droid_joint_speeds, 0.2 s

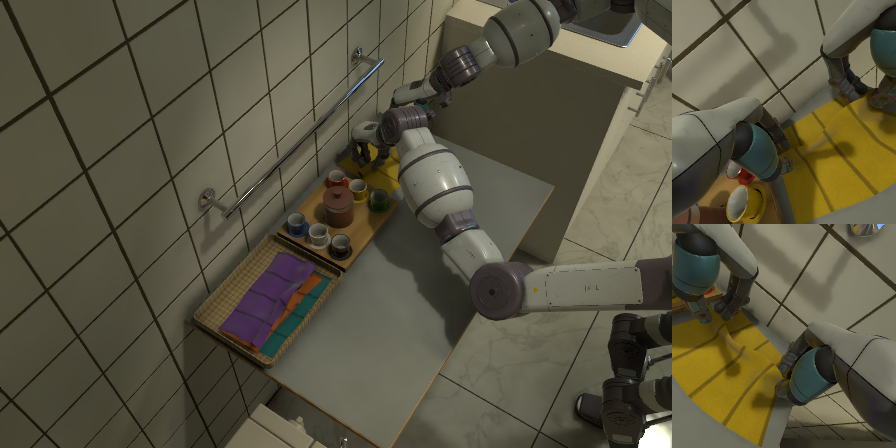R joints 115 55 -109 96 -129 48 -116, 820 -326 48, 0 -1 -100, 100 -6 0, 13, tips 21 41 153, 30 75 155, 6 75 155. L joints 79 3 -49 72 25 -72 24, 874 -160 48, 1 0 -100, -92 40 -1, 14, tips 22 -41 153, 30 -75 154, 6 -76 154. Torso joints 444. Base. Camera 507 987 1278, 24 -58 -78, -94 -35 -2

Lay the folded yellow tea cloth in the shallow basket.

[0.01, -0.04, -0.08, -0.04, -0.03, -0.06, 0.06, 0.84, -0.002, -0.012, 0.001, 0.000, 0.007, -0.001, 0.000, 0.009, -0.001, -0.02, -0.01, 0.01, -0.06, 0.03, 0.03, -0.02, 0.83, -0.001, 0.010, -0.001, 0.000, -0.011, -0.002, 0.000, -0.006, 0.002, 0.000, 0.000, 0.000, 0.00]
